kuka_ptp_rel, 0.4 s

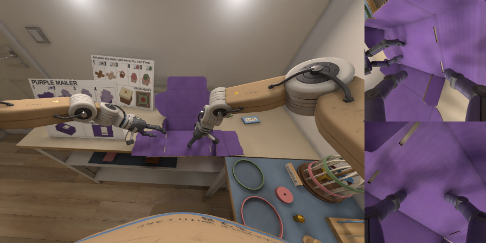R joints 96 4 -123 82 -46 0 35, 444 -67 818, 17 16 -97, -71 70 0, 60, tips 0 -38 145, 0 38 145. L joints 85 42 -108 96 -28 12 47, 441 116 881, 14 -69 -71, 21 72 -66, 58, tips 0 38 146, 0 -37 147. Torso joints 497. Base. Head 0 49. Camera 98 2 1364, 66 0 -75, 0 -100 0

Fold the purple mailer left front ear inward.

R: GRIP(71.0)
L: PTP_REL {A1 -0.47, A2 8.72, A3 1.99, A4 9.56, A5 -3.07, A6 -4.94, A7 13.00}
L: GRIP(58.8)
